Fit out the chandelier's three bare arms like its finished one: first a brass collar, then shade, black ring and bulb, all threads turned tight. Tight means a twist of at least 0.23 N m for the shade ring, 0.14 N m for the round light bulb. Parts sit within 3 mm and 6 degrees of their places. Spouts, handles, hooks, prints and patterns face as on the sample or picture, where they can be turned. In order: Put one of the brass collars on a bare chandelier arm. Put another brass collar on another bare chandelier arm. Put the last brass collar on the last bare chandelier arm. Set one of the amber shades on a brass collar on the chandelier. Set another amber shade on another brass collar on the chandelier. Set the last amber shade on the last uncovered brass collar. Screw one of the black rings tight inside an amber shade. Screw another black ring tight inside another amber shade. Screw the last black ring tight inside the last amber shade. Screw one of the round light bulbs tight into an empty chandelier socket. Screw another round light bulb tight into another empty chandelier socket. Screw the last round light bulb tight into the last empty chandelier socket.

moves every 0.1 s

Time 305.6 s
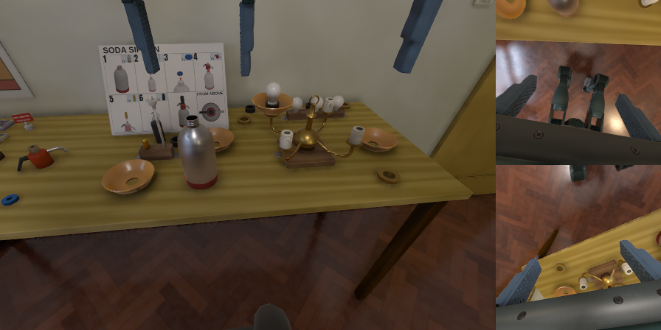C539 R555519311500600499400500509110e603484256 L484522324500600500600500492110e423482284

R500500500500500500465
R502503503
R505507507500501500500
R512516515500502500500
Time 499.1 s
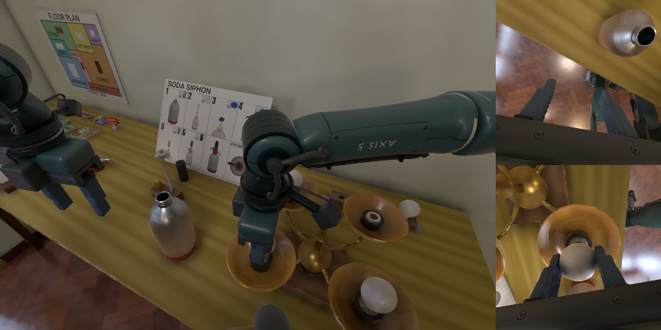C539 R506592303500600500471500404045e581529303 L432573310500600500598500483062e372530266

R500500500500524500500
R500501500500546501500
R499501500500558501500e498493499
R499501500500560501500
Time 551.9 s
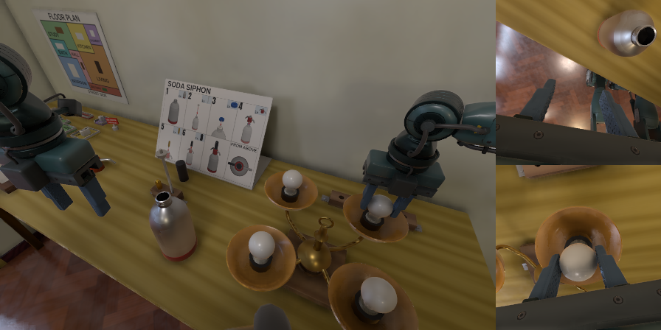C539 R568594326500600500593500464046e621528273 L432573310500600501598500483062e372530266

R499500500500560501500
R498501499500561501496e499496500
R498501499500561501500
R498500500500558501500
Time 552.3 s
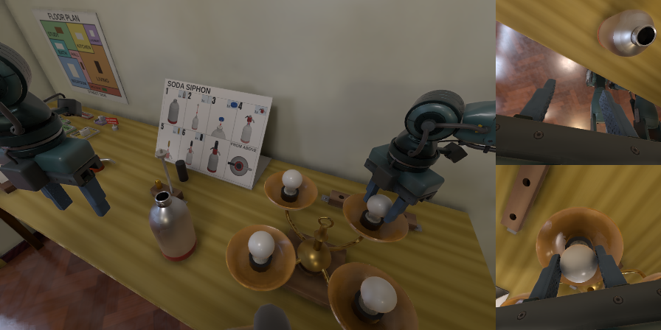C539 R568594326500600501536501407046e621527273 L432573310500600500598501483062e372530266

R498500500500538501500
R499500501500517501500
hold
hold
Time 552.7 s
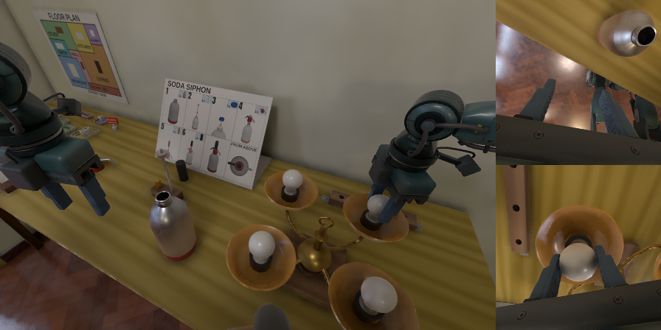C539 R568594326500600500495500400045e621527273 L432573310500600500598500483062e372530266

R500500500500503500517
hold
R500500500
hold
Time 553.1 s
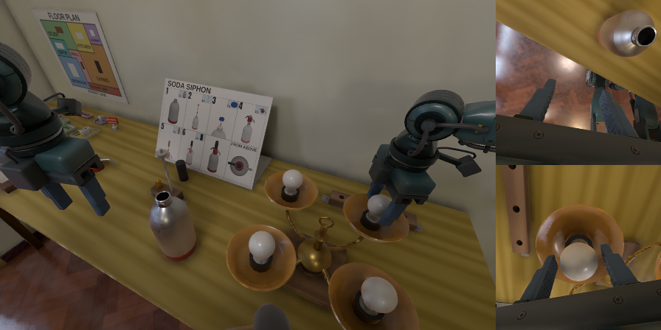C539 R568594326500600500492500400062e621527273 L432573310500600500598500483062e372530266

hold
hold
R500492500
R500482500
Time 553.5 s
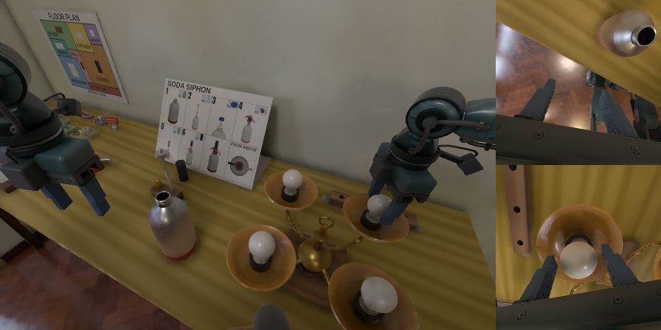C539 R568592326500600500492500400062e621527273 L432573310500600500598500483062e372530266

R501472499500499500500
R505466498500497500500
R522467494500490500500
R541471490500482500500e516497470
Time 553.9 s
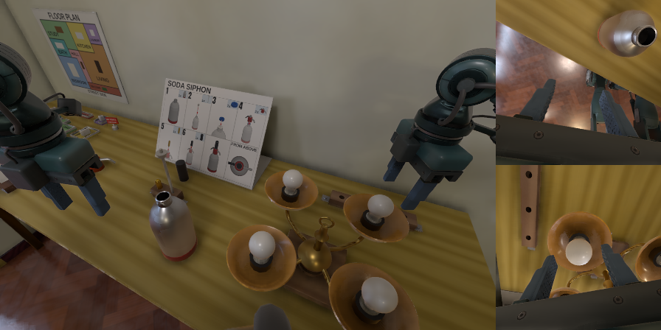C539 R574579324500600501502501400062e623524269 L432573310500600500598500483062e372530266

R552479487500476500500
R552486488500475499500
R540492491500481499500
R526495494500488499500
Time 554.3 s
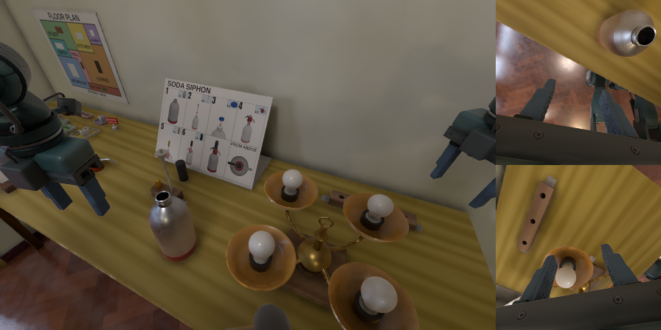C539 R593573320500600501532501405062e630526255 L432573310500600500598500483062e372530266

R512497497499494499500
hold
R500500501500500500500
hold
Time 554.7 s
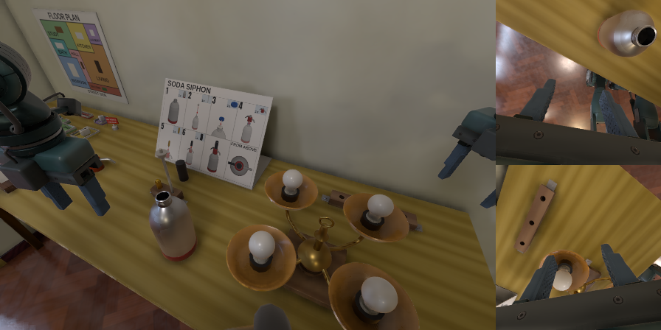C539 R595573320500600500535500406062e630527254 L432573310500600500598500483062e372530266

hold
hold
hold
hold
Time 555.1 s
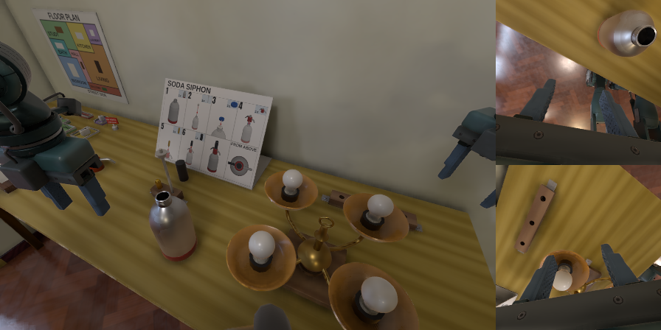C539 R595573320500600500535500406062e630527254 L432573310500600500598500483062e372530266

hold
hold
hold
hold
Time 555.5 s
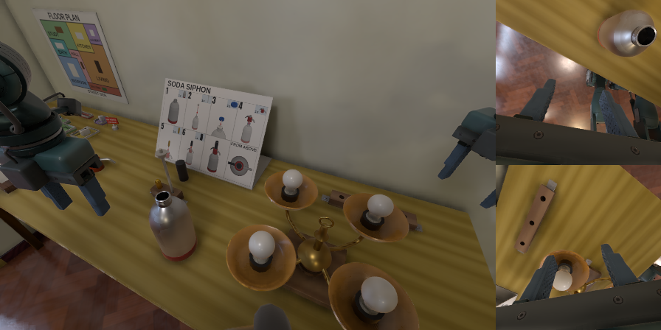C539 R595573320500600500535500406062e630527254 L432573310500600500598500483062e372530266

done
